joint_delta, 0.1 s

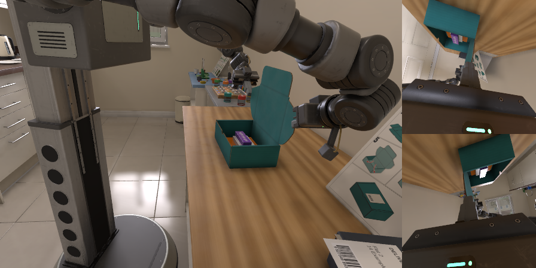R joints 84 13 -113 42 -33 69 42, 636 -57 175, -29 81 -50, -95 -32 3, 0. L joints 80 70 -108 103 -16 28 61, 512 301 174, 27 -82 -51, 94 33 -3, 0. Torso joints 787. Base. Camera 486 -650 366, -16 91 -39, 98 20 5

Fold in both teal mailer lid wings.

R500523524555486462496500 L496505502523504483502501 B500500500
